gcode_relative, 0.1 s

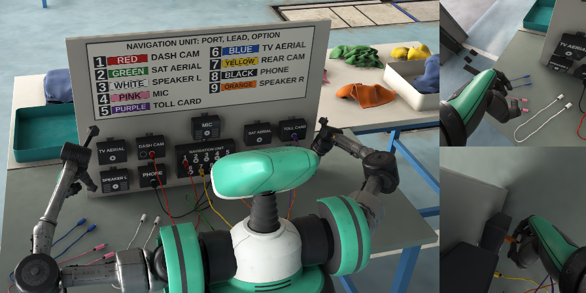R 662 -328 65, 33 81 -48, -3 -50 -87, 0, tips 16 36 105, 19 58 108, 7 45 63, -10 43 55, -22 42 51. L 458 396 248, 11 -41 -91, -61 -74 26, 12, tips 17 -28 107, 17 -66 108, 6 -44 75, -10 -40 66, -22 -39 59. Base. Camera -828 367 1272, 79 -23 -57, -25 -97 3

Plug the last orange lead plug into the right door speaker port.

T1 G91 G1 X-2.5 Y-0.4 Z-0.7
T2 G91 G1 X0.0 Y0.0 Z0.0 A0.0 B0.0 C0.0 S11.7
